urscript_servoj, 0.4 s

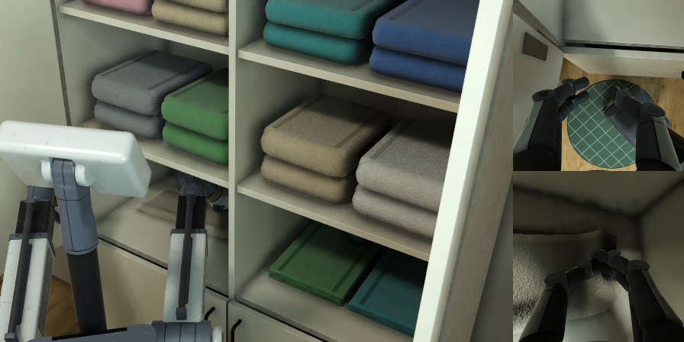R joints 11 102 109 -35 -78 115, 622 -422 912, 25 -62 -74, -64 -68 35, 0, tips 0 -5 143, 12 2 144, -12 10 146. L joints -7 112 79 13 -94 55, 576 52 947, 26 -26 -93, -71 -71 0, 26, tips 0 22 145, 12 -21 147, -12 -21 147. Torso joints 472. Camera -979 -85 2026, 84 -20 -51, -21 -98 2
servoj([0.1939, 1.7715, 0.109, -0.6108, -1.3551, 2.0081]) # right
rq_move(255) # right
set_thumb([0.000, -0.005, 0.143]) # right
set_index([0.012, 0.002, 0.144]) # right
set_middle([-0.012, 0.010, 0.146]) # right
servoj([-0.1159, 1.9514, 0.079, 0.2338, -1.6436, 0.9577]) # left
rq_move(202) # left
set_thumb([0.000, 0.022, 0.145]) # left
set_index([0.012, -0.021, 0.147]) # left
set_middle([-0.012, -0.021, 0.147]) # left
set_torso([0.472])

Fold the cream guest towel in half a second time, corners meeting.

servoj([0.1883, 1.7778, 0.109, -0.6180, -1.3587, 2.0081]) # right
rq_move(254) # right
set_thumb([0.000, 0.002, 0.140]) # right
set_index([0.012, -0.001, 0.142]) # right
set_middle([-0.012, 0.000, 0.142]) # right
set_index([0.012, -0.022, 0.147]) # left
set_middle([-0.012, -0.022, 0.147]) # left
